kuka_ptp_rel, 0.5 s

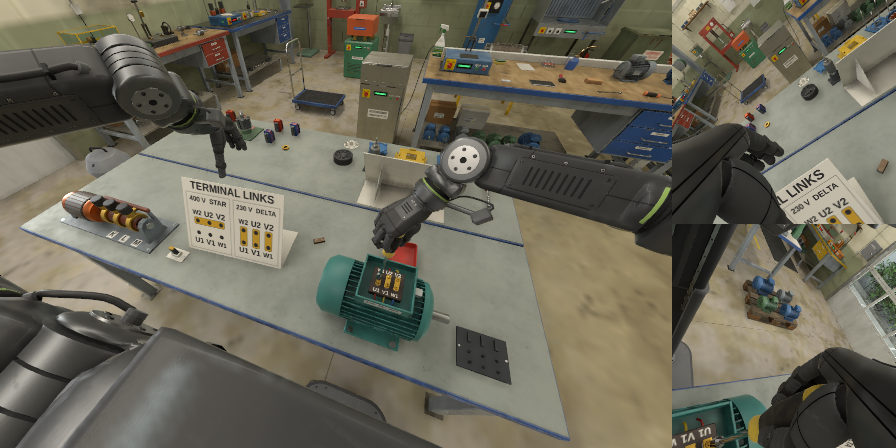R joints 98 28 -100 100 127 -64 -70, 420 2 416, 7 1 -100, -64 77 -4, 21, tips 14 22 104, 18 53 105, 3 59 105, -10 50 101, -23 53 91. L joints 8 109 4 125 84 -64 53, 443 370 528, 0 0 -100, -98 -21 0, 81, tips 13 10 103, 18 -89 104, 3 -90 105, -11 -90 102, -24 -88 86. Torso joints 936. Base. Camera 127 28 802, 61 21 -77, 33 -94 0

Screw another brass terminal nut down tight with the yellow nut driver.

R: PTP_REL {A1 -1.58, A2 -1.57, A3 -0.80, A4 -2.03, A5 -0.58, A6 -0.69, A7 -0.18}
R: GRIP(6.3)
L: PTP_REL {A1 0.13, A2 -0.08, A3 -0.12, A4 -0.03, A5 -0.01, A6 -0.02, A7 -0.09}
